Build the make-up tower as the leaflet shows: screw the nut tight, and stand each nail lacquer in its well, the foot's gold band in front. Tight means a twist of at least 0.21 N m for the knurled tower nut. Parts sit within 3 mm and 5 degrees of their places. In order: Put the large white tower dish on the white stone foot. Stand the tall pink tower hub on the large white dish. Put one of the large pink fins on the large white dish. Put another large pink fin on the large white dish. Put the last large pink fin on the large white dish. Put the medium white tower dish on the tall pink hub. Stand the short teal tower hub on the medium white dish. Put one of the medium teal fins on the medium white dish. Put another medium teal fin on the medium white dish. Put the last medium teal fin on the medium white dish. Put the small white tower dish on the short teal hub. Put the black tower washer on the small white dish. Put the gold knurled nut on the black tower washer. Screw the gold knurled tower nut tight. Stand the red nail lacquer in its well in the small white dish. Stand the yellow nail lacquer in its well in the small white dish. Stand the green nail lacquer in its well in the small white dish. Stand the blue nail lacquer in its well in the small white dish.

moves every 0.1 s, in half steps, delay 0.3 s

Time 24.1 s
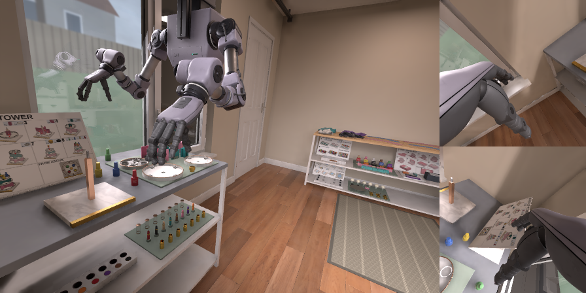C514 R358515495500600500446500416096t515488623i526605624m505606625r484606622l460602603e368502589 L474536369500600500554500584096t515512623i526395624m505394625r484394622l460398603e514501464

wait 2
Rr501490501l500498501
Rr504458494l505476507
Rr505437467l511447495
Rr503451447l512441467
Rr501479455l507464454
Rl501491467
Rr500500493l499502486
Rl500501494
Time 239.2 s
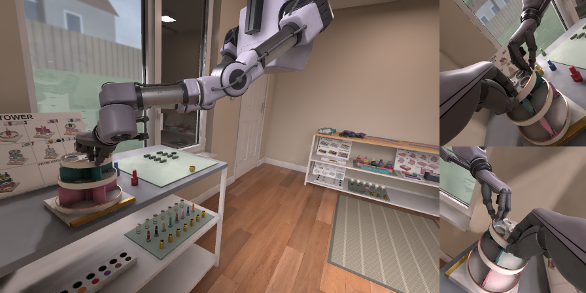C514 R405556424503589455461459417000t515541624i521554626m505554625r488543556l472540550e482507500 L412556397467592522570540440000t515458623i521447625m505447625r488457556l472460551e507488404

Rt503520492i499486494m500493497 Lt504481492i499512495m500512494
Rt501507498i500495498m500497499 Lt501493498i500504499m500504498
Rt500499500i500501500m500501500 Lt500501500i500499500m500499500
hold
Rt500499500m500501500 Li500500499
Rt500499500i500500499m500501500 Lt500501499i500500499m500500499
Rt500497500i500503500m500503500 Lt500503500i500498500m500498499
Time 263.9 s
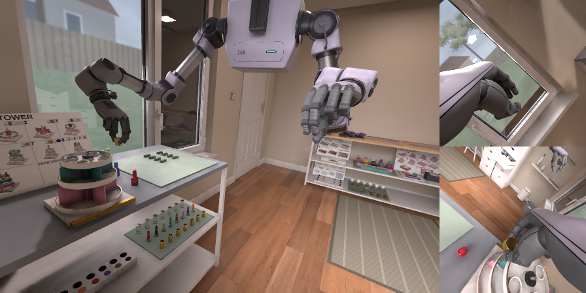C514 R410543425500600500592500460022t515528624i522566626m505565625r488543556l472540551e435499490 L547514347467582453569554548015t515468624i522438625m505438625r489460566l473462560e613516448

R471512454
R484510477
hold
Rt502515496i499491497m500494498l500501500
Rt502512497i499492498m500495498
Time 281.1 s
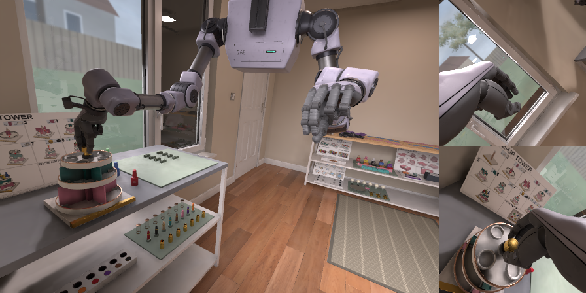C514 R398549407500600500410501544029t515524624i522569625m505568625r488543555l472540551e468508466 L548514347467582454569554547015t515468624i522438625m505438625r489460566l473462560e614516448

R501500502498376501500m500501501r500499506l501498505
R500498500497376500500m500501501r500499505l500499505
R501500502499378498500r500499505l500499504
R500500500499374498500r500499504
R498500501499374498500
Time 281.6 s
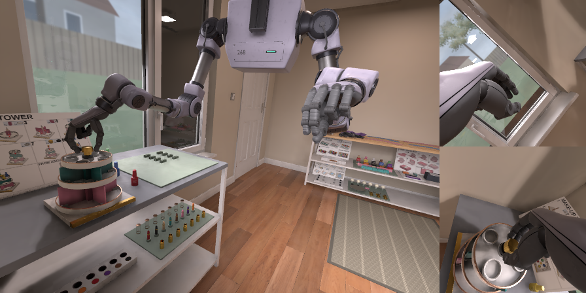C514 R398549407500600501420500439033t515523624i523571625m505571625r488541561l473538556e462514490 L547514347467582454569554547015t515468624i522438625m505438625r489460566l473462560e614516448

R498498501498376497500l500500501
R498498501499376496500r500500501
R498498501499374496500t500501500i500498500m500498500
R497496500499376498500t500504500i499495500m500495500
R500496500500382497500i499495500
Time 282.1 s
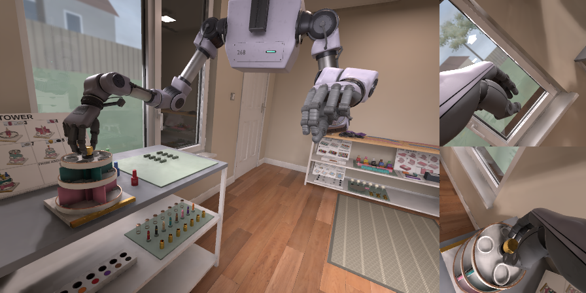C514 R399550408499600501518501402033t515523624i523571625m505571625r489540565l473538559e441504492 L547514347467582453569554547015t515468624i522438625m505438625r489460566l473462560e614516448

R503496500500412497500t500503501i500495500m500495500
R504496499502448496500t500503501i500499500
R502498503503476498500t501511497i500494498m500496498r500500499l500500499
R503498500t502522493i499488496m500491496r500500497l500500497
Rt503524492m500491496
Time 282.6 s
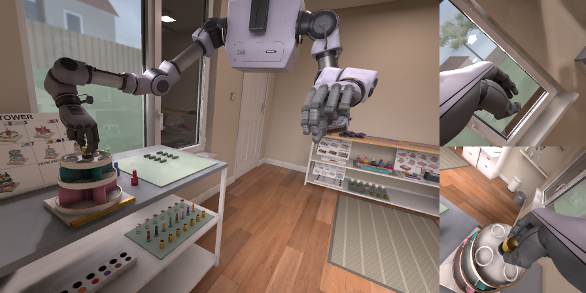C514 R398549408499600498590500456026t515525625i522566626m505565625r489540566l473538560e434489467 L547514347467582453569555547015t515468624i522438625m505438625r489460566l473462560e614516448

Rt503522493i499488497m500490497r500500497l500500497
R502498499500502500500t503520494i499489497m500491497r500500497l500500498
R502500499500512500500t503519494i499490497m500492497l500500498
R500500500500530500500t503517495i499492498m500494498r500500497l500500498
R500500500500566500500t503515496i499493498m500495498l500501498
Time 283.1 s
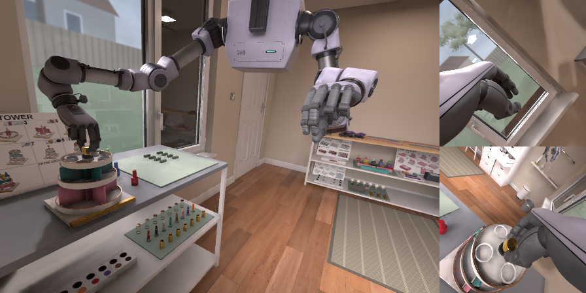C514 R398549408500600500592500462022t514527624i522564625m505563625r489540563l473538556e434488465 L547514347467582453569554547015t515468624i522438625m505438625r489460566l473462560e614516448

R500500500500600500500t502513497m500496499r500501497l500501498
R501500502499622498500t502512497i499494498r500501497l500501498
R503502500499624498500t502511497
R502502499497624500500r500501498l500501499
R502502499498624501500m500496498l500501499
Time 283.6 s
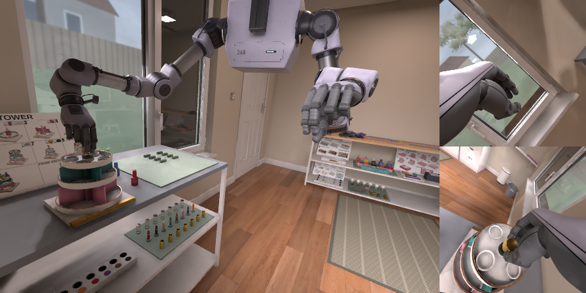C514 R398549408499600501560501420023t514526624i522565625m505564625r488541558l473539553e437500486 L547514347467582454569554547015t515468624i522438625m505438625r489460566l473462560e614516448

R502500499498626501500t503514497m500495498r500501499l500501499
R502500499500626500500t503516496i499492498m500494497r500501500
R502500499500626500500t503517495i499491498m500493497
R500500497501626502500
R500500497502626503500t503516496
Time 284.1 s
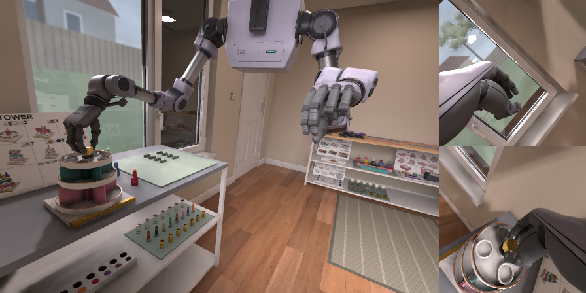C514 R398549408501600500456500410023t514526624i522565625m505564625r488542555l472540551e456513494 L547514347467582454569554547015t515468624i522438625m505438625r489460566l473462560e614516448

R502500496504628502500t503515496
R500500497503624500500
R499500496503626500500
R500500497503624500500t503514496i499492498m500494498
R500500497504618499500t502511498i500494499m500496499
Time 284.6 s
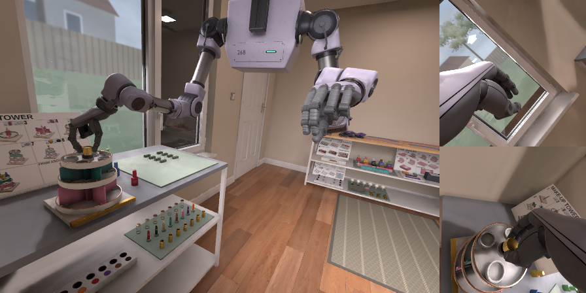C514 R398549408501600499400501500022t514527624i522565626m505564625r488543556l472540551e469511472 L547514347467582453569554548015t515468624i522438625m505438625r489460566l473462560e614516448

R500498497504590499500t501504500i500498500m500498500
R500498497503550500500t501500500i500501500m500500499
R502500499502512499500t501500500m500500499
R502500499502480499500t500499499
R502500499502436499500t500499500i500501500m500500499
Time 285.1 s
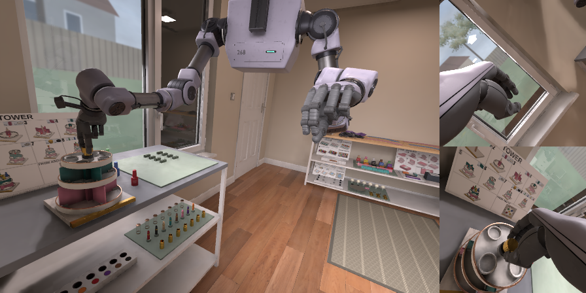C514 R398549408500600499440500580024t513526625i522565626m505565625r488543556l472540551e462497452 L547514347467582453569555547015t515468624i522438625m505438625r489460566l473462560e614516448

R502502499500398500500t500497500i500503500m500502500
R503502500500378500500t500496500i500504500m500503500
R501500502498374501500t500498500m500503500
R500498500498376501500i500502500r500499502l500499501
R500500500498374501500r500499505l500499504
